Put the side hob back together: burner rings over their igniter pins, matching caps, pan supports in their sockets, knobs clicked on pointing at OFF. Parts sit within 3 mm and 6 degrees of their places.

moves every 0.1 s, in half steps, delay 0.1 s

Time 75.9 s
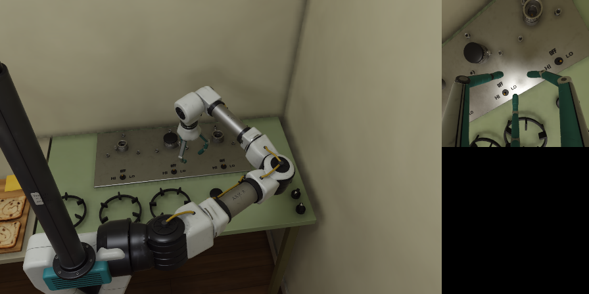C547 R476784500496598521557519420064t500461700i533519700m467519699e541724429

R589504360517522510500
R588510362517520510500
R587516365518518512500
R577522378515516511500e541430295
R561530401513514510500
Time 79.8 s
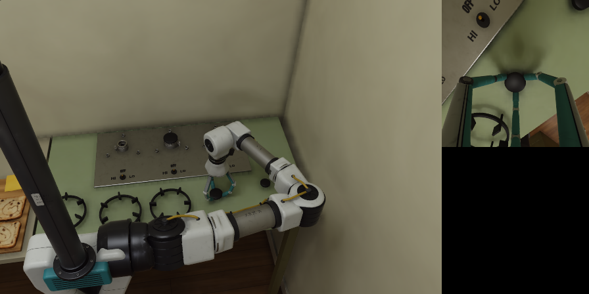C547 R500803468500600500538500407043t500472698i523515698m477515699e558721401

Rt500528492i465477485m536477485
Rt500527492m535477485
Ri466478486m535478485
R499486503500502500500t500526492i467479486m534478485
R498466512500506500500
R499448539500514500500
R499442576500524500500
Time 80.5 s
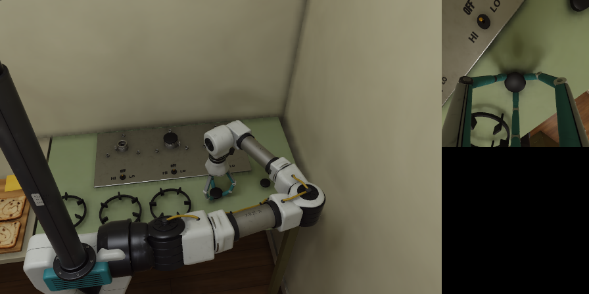C547 R500801469500600500537500407043t500472698i523514698m476515699e558721401

R501446612500532500500
R500456632499536498500
R499462641501538497500t500527492i466478486m535478485e443512599
R500470643501540497500
R501474644502542499500
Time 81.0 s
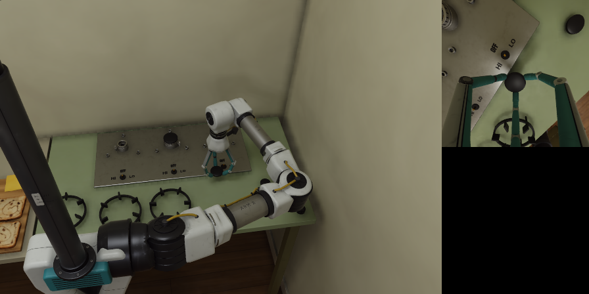C547 R501792490500600499517499401043t500472698i523514698m476515699e550724417

R503478644502542499500
R501480644504540498500
R501484644504540498500
R500486643504538498500t500526492i467479486m534478485
R502488637503536497500
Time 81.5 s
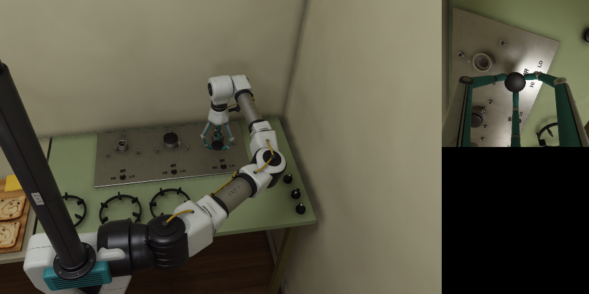C547 R501788520499600499488499401043t500472698i523514698m476515699e533724438

R501500608503528497500
R501518565503518497500
R500528526i466478486
hold
hold
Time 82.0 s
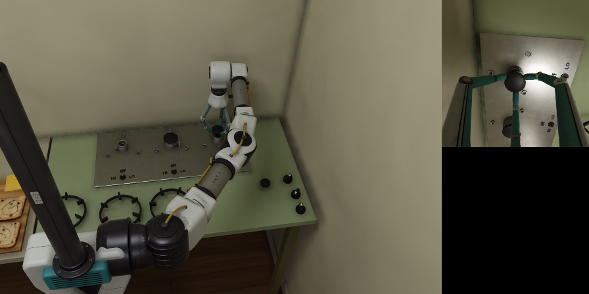C547 R501789541500600499470499405043t500472698i523514698m476515699e514721452

hold
hold
hold
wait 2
R498496494
hold
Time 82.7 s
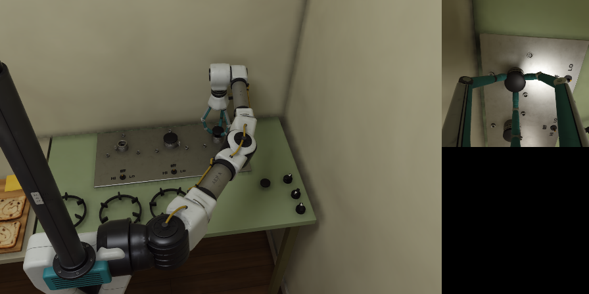C547 R501791541500600500470500405043t500472698i523514698m476515699e514722452

hold
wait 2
R498500494
R498504494499500503500
R498508494
R498510496
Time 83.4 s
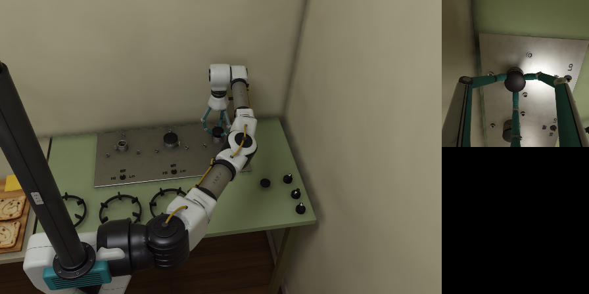C547 R501791541500600500470500405043t500472698i523514698m476515699e514722451

R497510497
R497510497
R497510497
R498510496
R498506496
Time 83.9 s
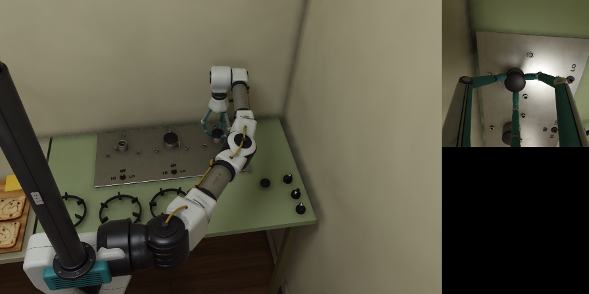C547 R501794541499600500470499405043t500472698i523514698m476515699e514724451

Rt500526493i466477486m535477485
hold
hold
R498496496
hold
hold
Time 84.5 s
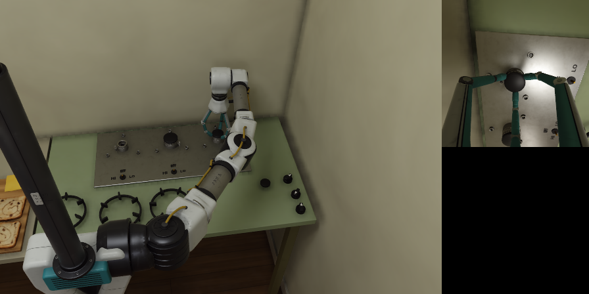C547 R501795541499600500470499405043t500471698i524513698m476514699e514724451

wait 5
Rt500519495i476484491m525484491
Rt500506499i493495498m507495498
Rt500499500i501500500m499500500
Rt500499500i501501500m499501500
Rt500499500i501501500m499501500
Rt500498500i501501500m499501500
R498492494t500497500i502501500m498501500
R501474491502498499500t500497500i503501500m498501500
R509456479505496496500i504502500m496502500
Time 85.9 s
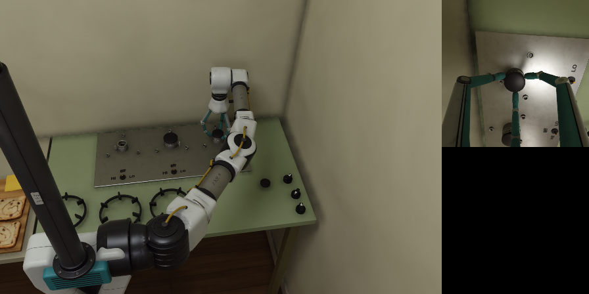C547 R501795541499600500470499405052t500466699i527515699m473516699e514724451

R530448447510492492500
R551450414513486490500t500499501i501501501m500500501
R568462386516482487500t500504500i494497500m507496499
R575472372518478486500t500501501i499500501m501499501
R575482368517478484500t500506499i493496499m506496499
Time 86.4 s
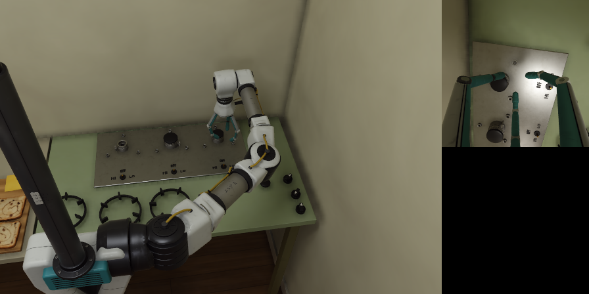C547 R511786528506599508478509403050t500467699i527516699m474515699e531722439

R574488368517478482500t500499500i503502500m496502500
R574494368516476481500m497502500
R574498370516476481500
R574502370514478481500
R574506370514478481500
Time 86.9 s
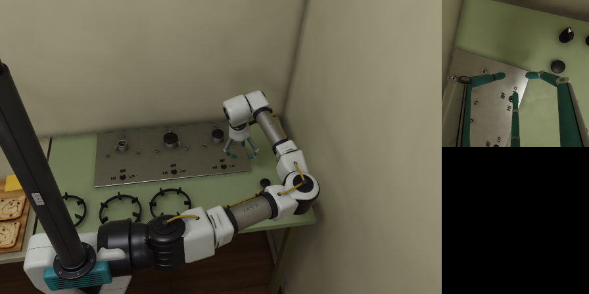C547 R528785503516596523496524403055t500466699i529517699m471517699e554719409

R573514373513480479500
R568520381511482480500
R555528402510484483500
R538530430508488488500
R522524459
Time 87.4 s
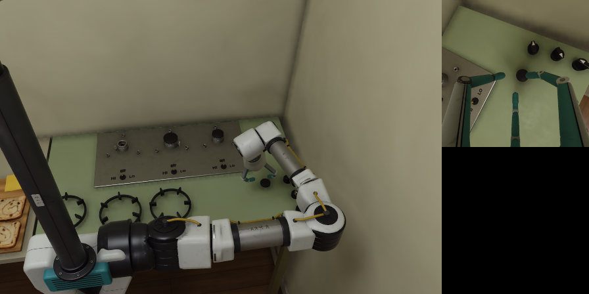C547 R543788480525590535512533406055t500466699i529517699m471517699e563710378

R508512482501496497500
hold
hold
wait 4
R500496500
hold
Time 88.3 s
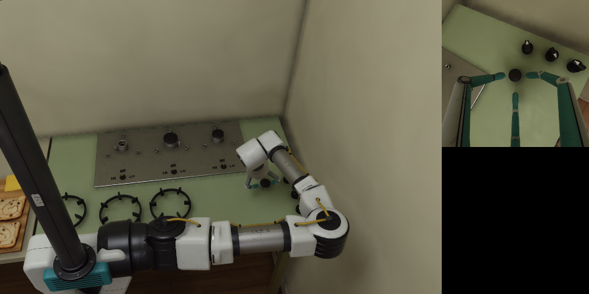C547 R545791477526590536515533407055t500466699i529517699m471517699e564708372

hold
hold
R500498500498500501500
R505504507489500509500
R511510517476500516500
R517518525465500525500
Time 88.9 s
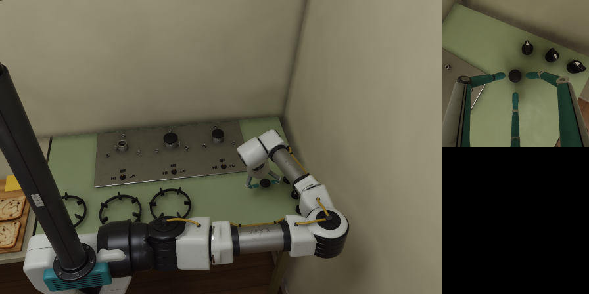C547 R545791477525590535515532406055t500466699i529517699m471517699e564708373

R520524533456500531500
R519532531455500533500
R515536526457500533500
R509538516470500523500
R502534506t500502500i498499500m502499500
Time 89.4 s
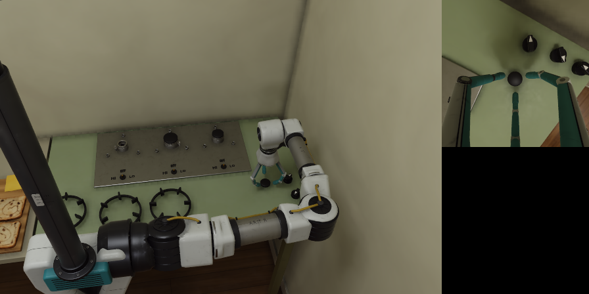C547 R548797481508599510511509401055t500466699i529517699m471517699e562715389

R499522498t500503499i495497499m505497499
R497510497500500500500t500512497i485491496m516491496
Rt500502500i498499500m503498500
Rt500509499i490494498m511494498
Rt500522494i474485490m526485490
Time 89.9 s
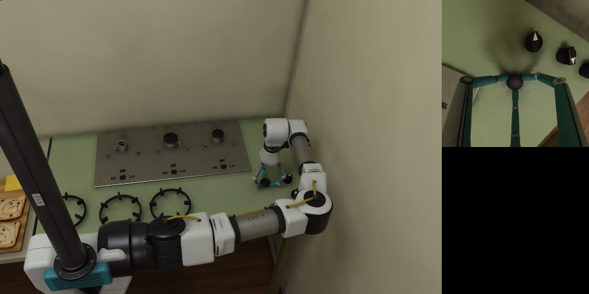C547 R548803482500600500511500401037t500474698i521512697m480512698e560718394

Rt500540484i453473476m546473475
Rt500542481i450471471m549471470
Rt500540483i451471472m548471471
Rt500538484i452470472
Rt500538484i452469471m549469470
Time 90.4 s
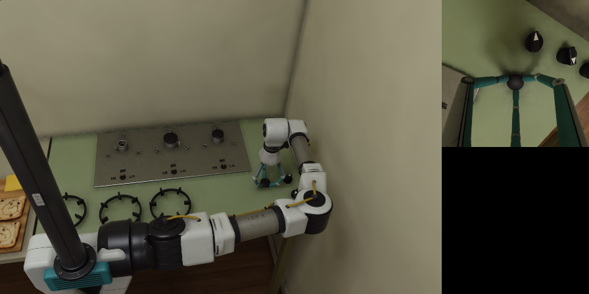C547 R548803482500600500511500401032t500478696i519513697m482512698e560718394

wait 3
R486476502500498500500
R466454507500496500500
R427440521500492500500
R390442532500488500500
R361452540500486500500e474512573
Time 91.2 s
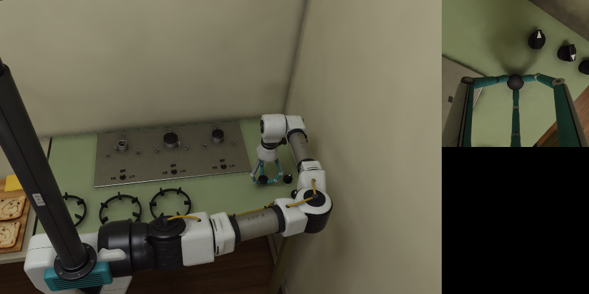C547 R544798484500600500513500401032t500478696i519513697m482512698e560718395

R349460542500484500500
R345468544500484500500
R343474545500484500500
R343480545500484500500
R343482545500484500500
